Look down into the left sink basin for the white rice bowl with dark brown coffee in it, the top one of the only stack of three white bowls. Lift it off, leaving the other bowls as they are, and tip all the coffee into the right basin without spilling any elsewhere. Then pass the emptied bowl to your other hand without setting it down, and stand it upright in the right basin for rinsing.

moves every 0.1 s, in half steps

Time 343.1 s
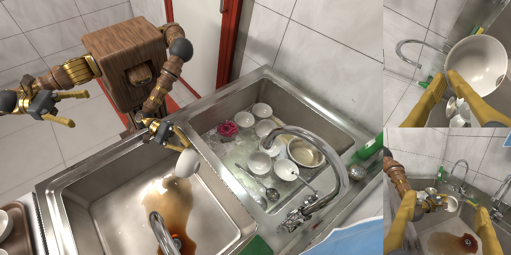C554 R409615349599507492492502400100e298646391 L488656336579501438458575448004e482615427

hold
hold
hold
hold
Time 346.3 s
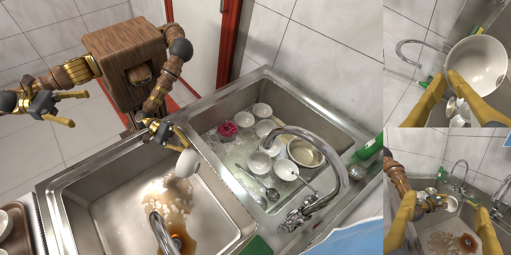C554 R409615349599507492492502400100e298646391 L488656336579501438458575448004e482615427

hold
hold
hold
hold
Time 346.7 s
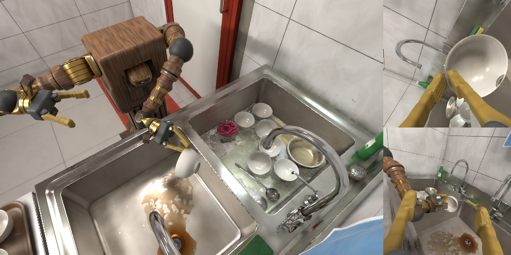C554 R409615349599507492492502400100e298646391 L488656336579501438458575448004e482615427

hold
hold
hold
hold
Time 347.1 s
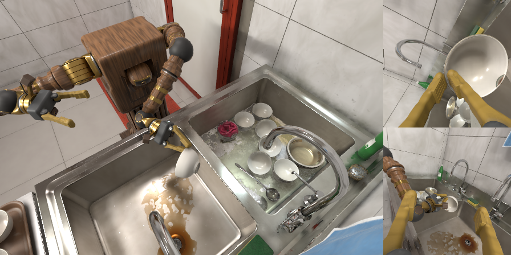C554 R409615349599507492492502400100e298646391 L488656336579501438458575448004e482615427

hold
hold
hold
hold
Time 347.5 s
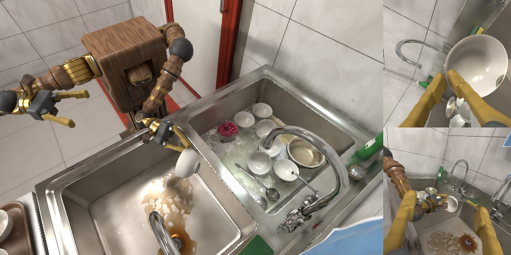C554 R409615349599507492492502400100e298646391 L488656336579501438458575448004e482615427

hold
hold
hold
hold
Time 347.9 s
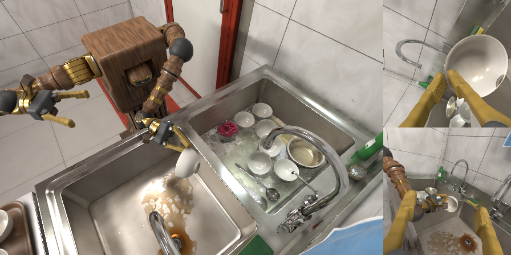C554 R409615349599507492492502400100e298646391 L488656336579501438458575448004e482615427

hold
R503494507503500496500
R507486505505500493500
R510480504511498486500
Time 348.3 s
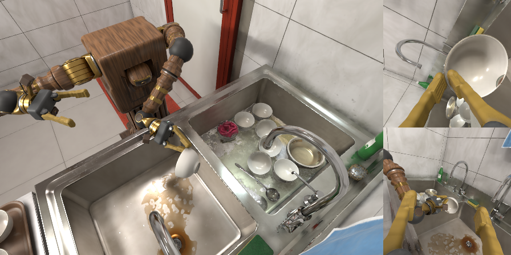C554 R410614349600505493492504400100e298646391 L488656336579501438458575448004e482615427

R512472502516498480500
R511466496521498475500
R510460490525502472500
R510456479530504469500
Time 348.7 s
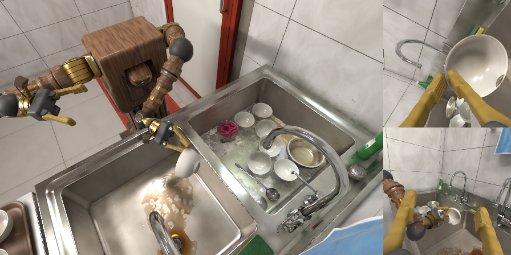C554 R412608347599491493494518402100e299646390 L488656336579501438458575448004e482615427

R507458469536508466500
R504462454543512463500
R499472437549518464500
R494486420556524467500
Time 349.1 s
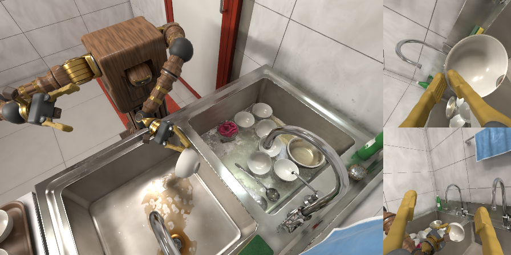C554 R412602337594473480494544410100e300644388 L488656336579501438458575448004e482615427

R488506405562528472500
R485532396569534477500
R483564389575538487500
R484598394582538498500
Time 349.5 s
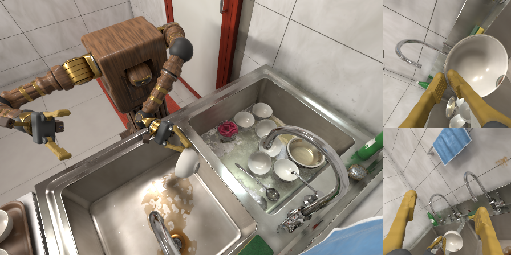C554 R412608320585473455488574433100e302643385 L488656336579501438458575448004e482615427

R482630406586538509500
R481658424589536515500
R481680448589532524500
R486684473585524535500
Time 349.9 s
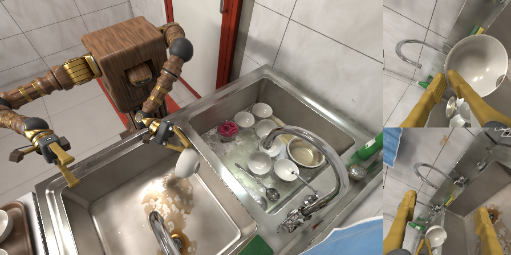C554 R409634304573509433473595483100e304641383 L488656336579501438458575448004e482615427

R499666496573512547500
R516638513557496557500
R528608523544482560500e571430439
R538578529534470561500
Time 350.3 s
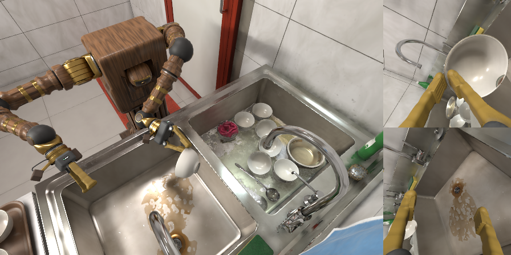C554 R410660304562555444445581518100e311635376 L488656336579501438458575448004e482615427

R548546531523460557500
R559522533516452549500
R565508536511448542500e604434449
R567498538508446534500e605438457
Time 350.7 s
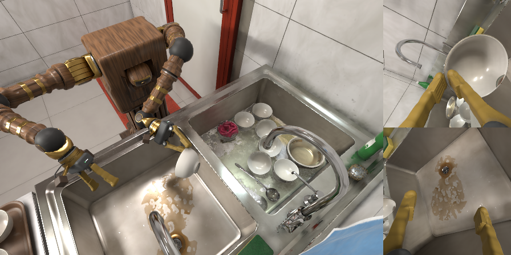C554 R420666309552580469417555505100e325622368 L488656336579501438458575448004e482615427

R564492541505448527500e597448466
R562488541504452521500e592460471
R558486540506458515500e585470476
R550486537504462511500e577480479
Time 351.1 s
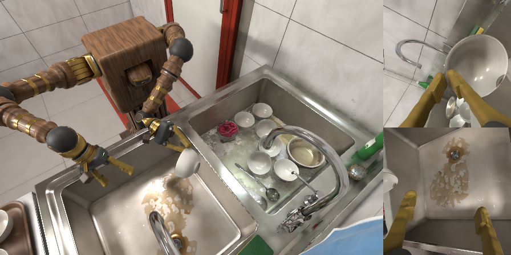C554 R430665314548586484412546484100e338612365 L488656336579501438458575448004e482615427

R543488536503468509500e566488483
R533488530503474505500e556496483
R525492522502482502500e545502485
R514494515502490502500
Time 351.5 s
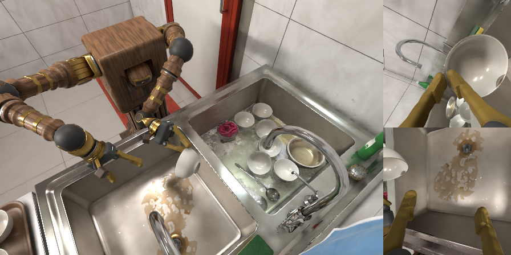C554 R437663319546589494415542469100e346608364 L488656336579501438458575448004e482615427

R507498509
R503498507500498500500
R501500506
hold
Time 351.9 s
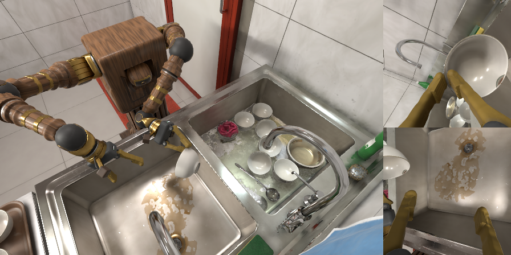C554 R437662319546589495415542468100e347608364 L488656336579501438458575448004e482615427

hold
hold
hold
R499500508
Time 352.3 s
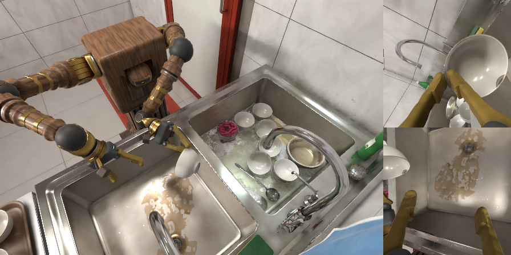C554 R437662319546589495415542468100e347608364 L488656336579501438458575448004e482615427

R498500510
hold
hold
hold
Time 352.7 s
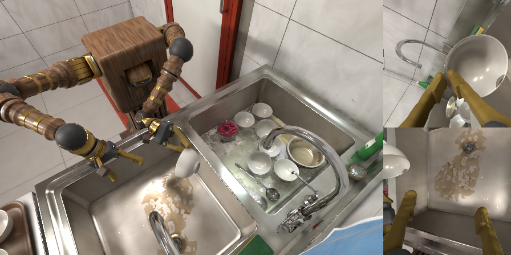C554 R437662320546589495415542468100e346608364 L488656336579501438458575448004e482615427

R503500507500500500460 L501502506499500504500
R505502507500500500460 L503504507501498508500
R508502510500500500460 L505506507505498517500
R512504512500500500460 L505510507508498526500
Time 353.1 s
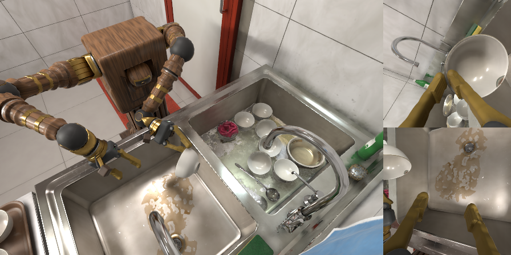C554 R438663320546589495415543468055e347607364 L488657336579507439454573449004e483615427

R516504515500500500470 L505512509510496536500
R519504518 L507516509509496540500
R519506518 L508518510511496544500e523522498
R519506520 L508520512511496544500e523526496
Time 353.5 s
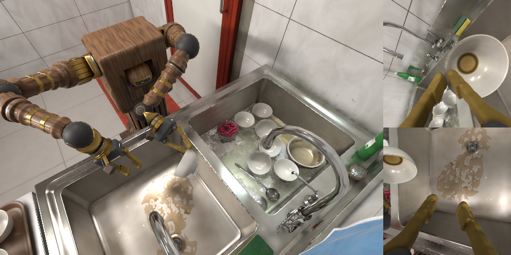C554 R441663322546589495415543468035e349607364 L489660337576530442438563453004e488613429

R521506520 L506520511513496545500e523530496
R521504518 L504520511513496545500
R519504518 L504520511511496544500
R519504518 L504520513511496544500
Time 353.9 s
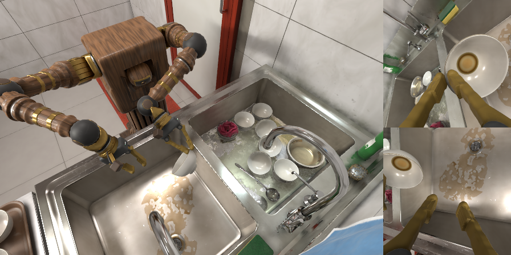C554 R445664324546589495415543468035e351606364 L490663338565554447424548455004e495614432

R521506520 L504522513511496544500
R521506518 L502522513513496545500
R521506518 L502524513512496547500e512546488
R519504518 L500524512513496545500
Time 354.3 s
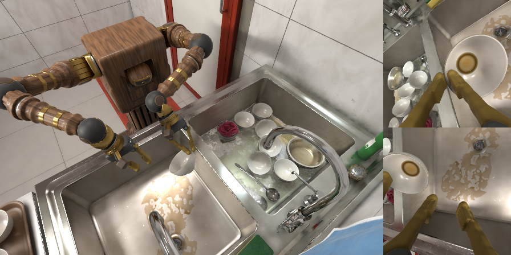C554 R448665327546589495415543468035e354605363 L490667339549574453415529456004e501616434

R519504518 L500524514511496544500
R519504518 L498526514511496544500
R521506518 L497526516511496544500
R521506518 L495526515513496545500
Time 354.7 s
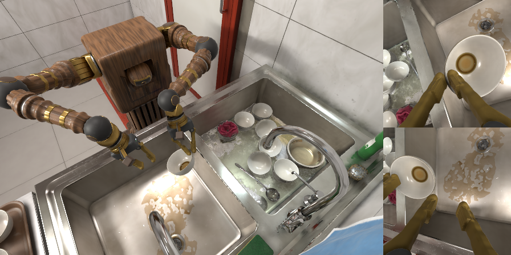C554 R452666329546589495415543468035e357604363 L490671341528587460411508455004e507621435

R521506518 L495524515513496545500
R519504518 L493524515513496545500
R521504520 L493526517511496544500e488558476
R519504520 L493524517511494544500e484560475
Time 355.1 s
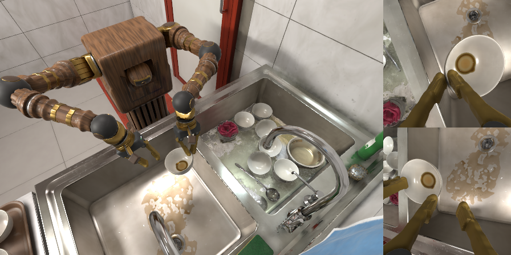C554 R455667331546589495415543469035e360604363 L489675342504595468413488453004e510626436

R517506517 L493524517511496542500e480552476
R516504515 L491520515508496536500
R512504512 L494516513505498527500
R508502510 L496510511503498519500
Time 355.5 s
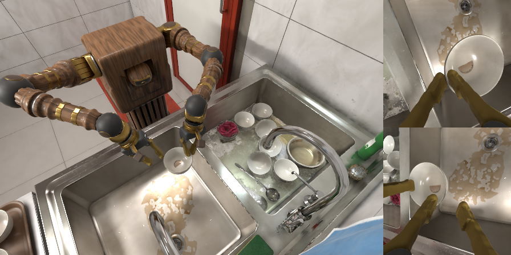C554 R458668333546589495415543469035e362603364 L488679344485595473418473450004e513633436

L499504508502498511500
hold
hold
hold
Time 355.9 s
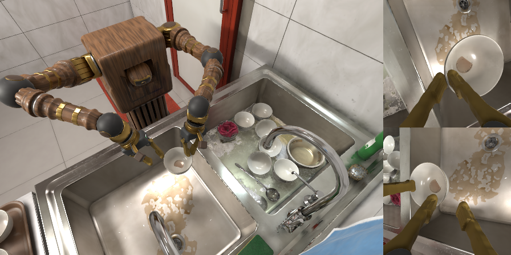C554 R458668333546589495415543469035e363603364 L488679344483595474419471449004e513634436

hold
R507506505498500502500
R513516504495500503500
R524530504493500503500
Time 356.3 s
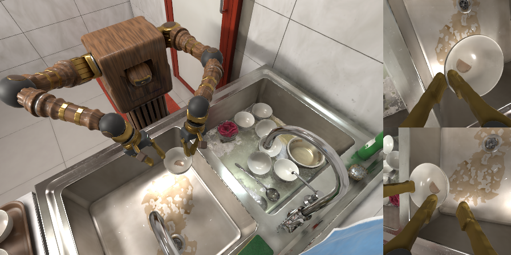C554 R460669333545589494415541468035e364603364 L488679344483595474419471449004e513634436

R528542503493500503500
R528546503495502503500
R524544502
R520534501
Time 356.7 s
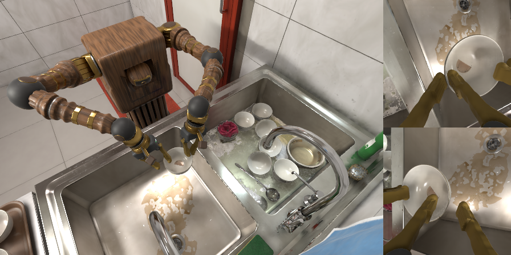C554 R464677333544590492414539467035e370604363 L488679344483595474419471449004e513634436

R512524502
hold
R503504505
hold
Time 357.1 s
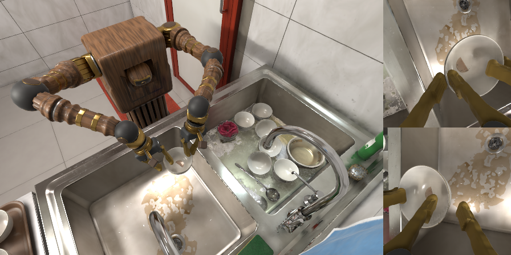C554 R466679332544590492414539468035e372606362 L488679344483595474419471449004e513634436

hold
R499500506500500500465
R499500506
hold
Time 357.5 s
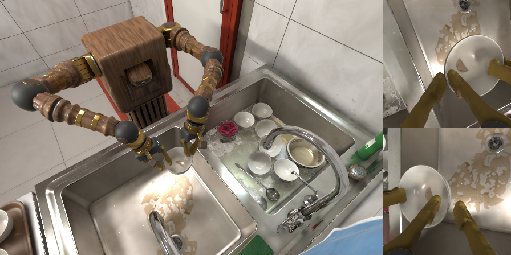C554 R465679332544590492414539468014e372606362 L488679344483595474419471449004e513634436

hold
hold
hold
hold
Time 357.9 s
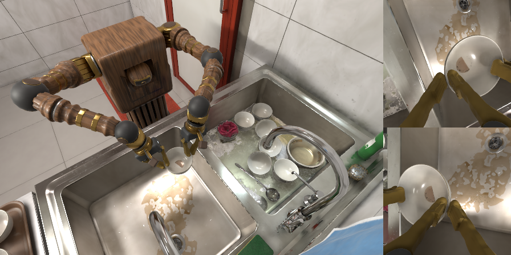C554 R465679333543590492414539466004e372606362 L488679344482595474419471449004e513634436

hold
L499504508500500500540
R501498504500502498500 L499504508500500500540
L499504508500500500540
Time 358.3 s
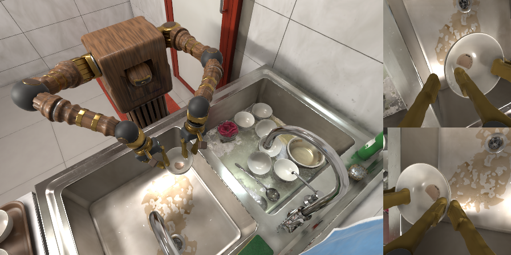C554 R466679332544590492414539467003e373606362 L488679344482595474419471449037e513634436

L499502508498500500540
L499500508498500500540
L501500506500500500534
L501500506
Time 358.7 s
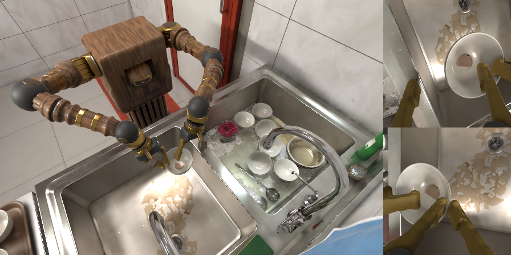C554 R465679332544590492414539467003e372606362 L488679344482595474419471450100e513634436

hold
hold
L501500508
R498502502500502500500 L502492511
